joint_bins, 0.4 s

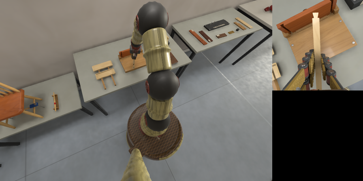R joints 29 21 32 91 2 14 10, 618 -325 195, 33 -18 -93, -64 -76 -8, 13. Torso joints 316. Base. Camera 26 149 986, 33 -28 -90, -64 -77 0

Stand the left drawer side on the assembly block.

147 166 99 77 124 209 71 0 128 128 128 128
